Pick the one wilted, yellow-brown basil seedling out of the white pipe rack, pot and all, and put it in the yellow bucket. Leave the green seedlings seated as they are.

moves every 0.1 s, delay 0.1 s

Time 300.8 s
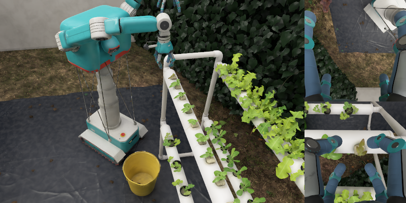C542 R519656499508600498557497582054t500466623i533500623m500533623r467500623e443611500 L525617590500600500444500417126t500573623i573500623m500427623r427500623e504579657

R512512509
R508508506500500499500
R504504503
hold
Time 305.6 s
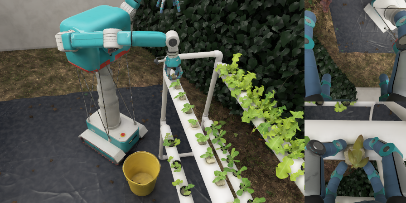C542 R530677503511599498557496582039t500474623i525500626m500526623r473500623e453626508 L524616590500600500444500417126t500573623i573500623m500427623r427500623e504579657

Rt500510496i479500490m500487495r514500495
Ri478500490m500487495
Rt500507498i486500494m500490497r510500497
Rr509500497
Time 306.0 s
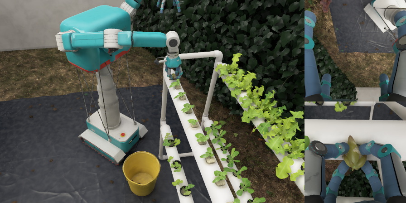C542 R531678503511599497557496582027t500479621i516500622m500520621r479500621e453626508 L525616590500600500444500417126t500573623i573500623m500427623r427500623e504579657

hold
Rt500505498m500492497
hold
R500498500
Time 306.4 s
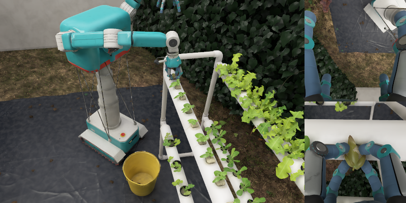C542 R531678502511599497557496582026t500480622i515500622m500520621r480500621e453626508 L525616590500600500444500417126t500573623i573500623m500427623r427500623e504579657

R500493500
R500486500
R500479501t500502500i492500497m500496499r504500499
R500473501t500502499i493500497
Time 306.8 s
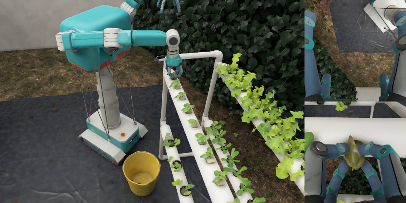C542 R531671502511599497557496582026t500480622i515500622m500520621r480500622e453625509 L525616590500600500444500417126t500573623i573500623m500427623r427500623e504579657

R500469501
R498470500m500496498
R492478499r505500498
R487485498
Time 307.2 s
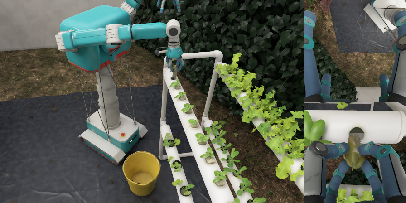C542 R530662502511599497557496582027t500480622i515500622m500520621r479500622e453622513 L525616591500600500444500417126t500573623i573500623m500427623r427500623e504579657

R484489496500501501500
R485490497
R484491498
R473493494
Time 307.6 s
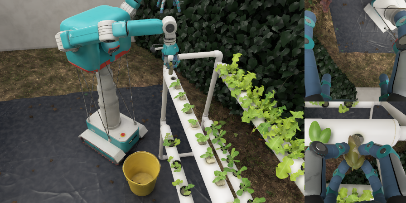C542 R524658501510599497557496582027t500480622i515500623m500520621r479500622e446614504 L525616590500600500444500417126t500573623i573500623m500427623r427500623e504579657

R460498490500500501500
R453504488i492500496m500495498e457478463
R451510489501499502500i493500497
R460523491t500503499i492500496m500494498r506500497
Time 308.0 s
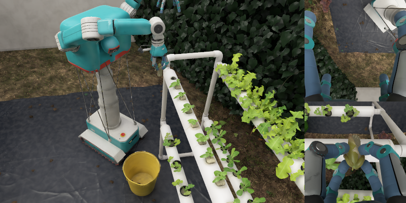C542 R506660496509600497557497582027t500480622i515500622m500520621r479500622e429605488 L525616590500600500444500417126t500573623i573500623m500427623r427500623e504579657

R475538493501500502500m500495498
R485550494t500502499i493500497r504500498
R491552495501500502500
R491552494
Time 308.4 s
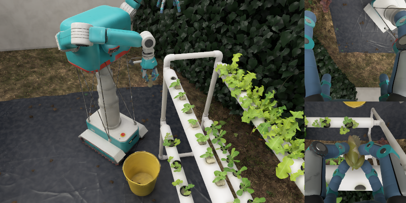C542 R497683492506600499558497582027t500479622i515500623m500520621r479500621e425611480 L525616590500600500444500417126t500573623i573500623m500427623r427500623e504579657

R491551495500500502500
R491551495500500502500m500496499
R492552495
R492552494500500501500
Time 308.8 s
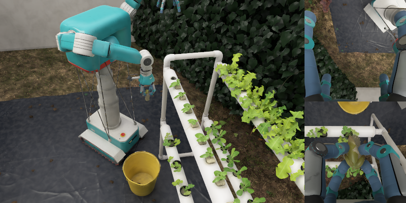C542 R494706489504600499558499582027t500479622i515500623m500520621r479500621e427621476 L525616590500600500444500417126t500573623i573500623m500427623r427500623e504579657

R491551494501500501500
R491552495501500501500m499495498
R492551495500500501500m499495498
R492550495500500502500m499495498
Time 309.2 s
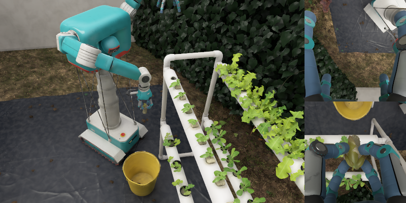C542 R490729487502600500558499582027t500479622i515500623m500520621r479500621e430634475 L525616590500600500444500417126t500573623i573500623m500427623r427500623e504579657

R493544495m499495498e509526502
R493540496m499495498e507524503
R494533497500500500500m499495498
R495526497500500501500m499495498
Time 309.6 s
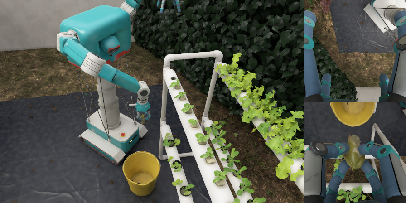C542 R488745485500600500558500582027t500479622i515500623m500520621r479500621e432645475 L525616590500600500444500417126t500573623i573500623m500427623r427500623e504579657

R497519497m499495498
R498512499m499495498
Rm499495498
R499499500m499495498
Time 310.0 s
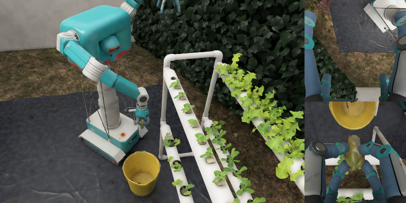C542 R487751484500600500558500582027t500479622i515500623m500520621r479500621e433650476 L525616590500600500444500417126t500573623i573500623m500427623r427500623e504579657

Rm499495498
Rm499495498
R500499501m499495498 L499499500
R500502501m499495498e500505499 L499502500e504507500
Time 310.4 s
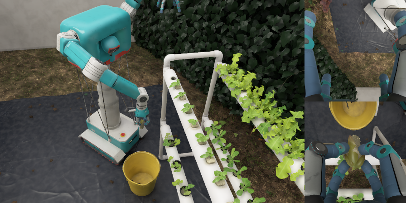C542 R487751484500600500558500582027t500479622i515500623m500520621r479500621e433650476 L525617590500600500444500417126t500573623i573500623m500427623r427500623e504579657

R500506501m499495498e499509499 L499506500e509514501
R499509500m499495498e499512498 L500509501e510518501
R500511500m499495498e499514498 L500511501e509520501
R499515500m499495498e500517498 L499515501e509524500
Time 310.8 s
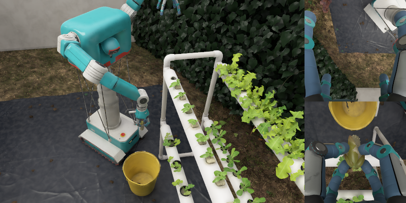C542 R487756484500600500558500582027t500479622i515500623m500520621r479500621e433655475 L525622590500600500444500417126t500573623i573500623m500427623r427500623e507586657

R499518500m499495498e500520497 L499518501e509526500
R499520500i493499497m499495498r505499498e500522497 L500521500e510528500
R499523501i493499497m499495498r505499498e500525498 L499523500e511529501
R499524501i493499497m499495498r505499498e501526498 L499525501e511529501
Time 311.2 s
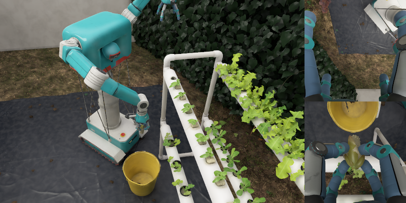C542 R487765484500600500558500582027t500479622i515500623m500520621r479500621e433665474 L525631590500600501444501417126t500573623i573500623m500427623r427500623e512598657

R499523500i493499497m499495498r505499498e501524498 L499523501e509528501
R499520500i493499497m499495498r505499498e501522497 L500520501e507526499
R500518500i493499497m499495498r505499498e501521497 L500518500e506525499
R500518501i493499497m499495498r505499498e501521497 L499519501e507525499
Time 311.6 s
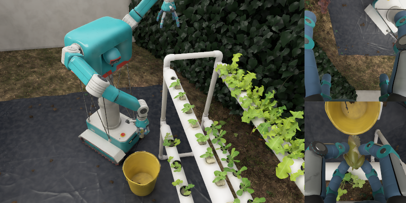C542 R487775484500600500558500582027t500479622i515500623m500520621r479500621e433675473 L525640590500600501444501417126t500573623i573500623m500427623r427500623e515610657

R500519501i493499497m499495498r505499498e501521497 L499520501e507525499
R499520501i493499497m499495498r505499498e501522497 L499520500e507526499
R499519500i493499497m498495498r505499498e501521497 L499519500e507525498
R499518500i493499497m498495498r505499498e501520497 L499517501500500501500e506524499
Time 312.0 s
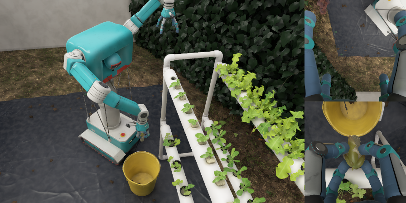C542 R487784484500600500558500582027t500479622i515500623m500520621r479500621e434684472 L525650590500600501444501417126t500573623i573500623m500427623r427500623e518621657

R499519501501500500500i493499497m498495498r505499498e501521497 L499519501e507525499
R499520501i493499497m498495498r505499498e501522497 L500520500e507525499
R500518500500500500500i493499497m498495498r505499498e501521497 L500519500e506524499
R500518500i493499497m498495498r505499498e501521496 L499518501e506524498
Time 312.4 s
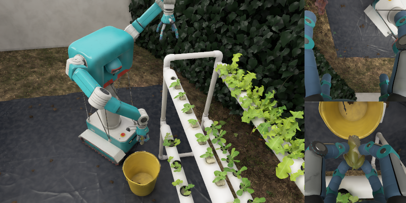C542 R487794484499600500558500582027t500479622i515500623m500520621r479500621e434692470 L525660590499600501444500417126t500573623i573500623m500427623r427500623e521631656

R500518500i493499497m498495498r505499498e501521496 L499518501e506525498
R499520500i493499497m498495498r505499498e501522496 L499520500e507526498
R499520501i493499497m498495498r505499498e501522496 L499520500e508526498
R500517501i493499497m498495498r505499498e501520496 L500518501e507524498
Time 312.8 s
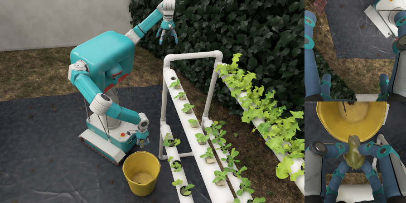C542 R487803485499600500558500582027t500479622i515500623m500520621r479500621e434702468 L525669590499600501444500417126t500573623i573500623m500427623r427500623e524642656

R500516500i493499497m498495498r505499498e501520496 L500517501e506523498
R499518500i493499497m498495498r505499498e501521495 L499517501e506523498
R499521501i493499497m498495498r505499498e502523495 L499520500e508526497
R500519501i493499497m498495498r505499498e502523495 L499520500e508526497
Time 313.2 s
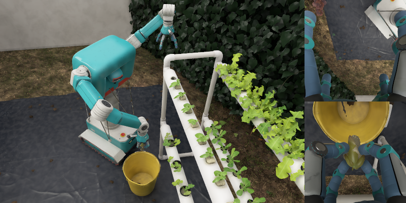C542 R487811485499600500558500582027t500479622i515500623m500520621r479500621e435711466 L526676590499600501444500417126t500573623i573500623m500427623r427500623e527652655

R499520500i493499497m498495498r505499498e501524495 L499521501e508527497
R499519500i493499497m498495498r505499498e501523494 L499519501e508526497
R499519500i493499497m498495498r505499498e501523495 L500519501e508526497
R500518500i493499497m498495498r505499498e501522495 L499518501e507524497
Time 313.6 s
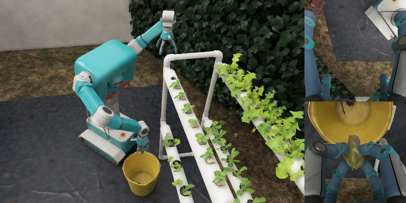C542 R487821485499600500558500582027t500479622i515500623m500520621r479500621e435721464 L526687590500600501444500417126t500573623i573500623m500427623r427500623e531664654

R500519500i493499497m498495498r505499498e501523495 L499519501e506523498
R500519501500500500500i493499497m498495498r505499498e501524495 L499519500e506522498
R499518501i493499497m498495498r505499498e501523494 L499518500e505521498
R499517500i493499497m498495498r505499498e501522494 L499517501e504521498
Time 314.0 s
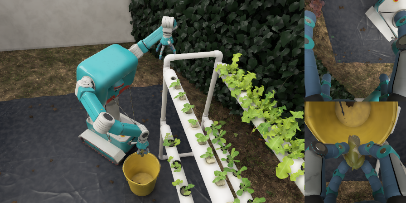C542 R487829485499600500558500582027t500479622i515500623m500520621r479500621e435730461 L526694590499600501444500417126t500573623i573500623m500427623r427500623e533673653

R499518500i493499497m498495498r505499498e500524493 L499518501e504521499
R500519501i493499497m498495498r505499498e500526493 L500520501e505521499
R501518500i493499497m498495498r505499498e500525494 L499519501e504521499
R500518500i493499497m498495498r505499498e500525493 L499518501e504520499
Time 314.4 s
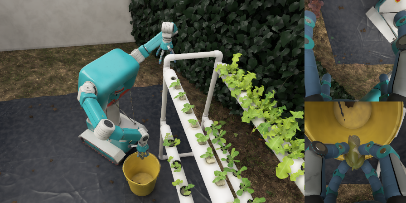C542 R487837485499600500558500582027t500479622i515500623m500520621r479500621e435741458 L526703590499600501444500417126t500573623i573500623m500427623r427500623e535683653

R500519500i493499497m498495498r505499498e499527493 L499519500e504521499
R500520500i493499497m498495498r505499498e499528493 L499520500e505521499
R500518500i493499497m498495498r505499498e498527493 L498518501e504521499
R500515500i493499497m498495498r505499498e497526492 L498515502e503520499
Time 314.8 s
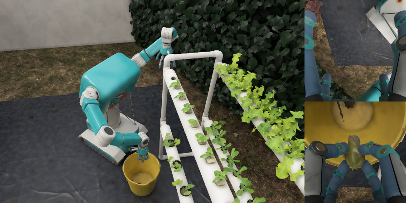C542 R487846485499600500558500582027t500479622i515500623m500520621r479500621e435752455 L525712590499600501444500417126t500573623i573500623m500427623r427500623e537691652

R500511500i493499497m498495498r505499498e497524492 L498512502e503519497
R500508500i493499497m498495498r505499498e496520494 L499509501e503514498
R500504499499500499500i493499497m498495498r505499498e496515496 L498505501500500499500e501508499
Ri493499497m498495498r505499498e496511498
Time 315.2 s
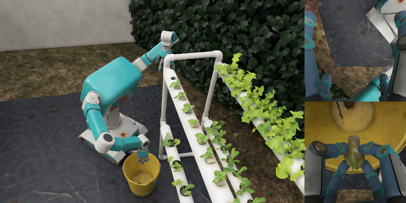C542 R487850484500600500558500582027t500479622i515500623m500520621r479500621e433761452 L525716590500600500444500417126t500573623i573500623m500427623r427500623e538697651

Ri493499497m498495498r505499498 L499501501
R500500500i493499497m498495498r505499498
Ri493499497m498495498r505499498
Ri493499497m498495498r505499498
